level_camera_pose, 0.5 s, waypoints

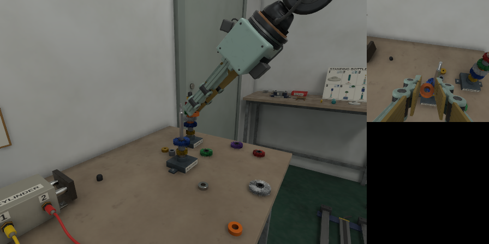R 33 122 539, -57 71 41, 60 1 80, 28. Camera 351, -1 30 95, 100 2 0
R508531385443571541560501580028

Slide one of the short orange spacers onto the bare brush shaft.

R498522399448571548569500573001
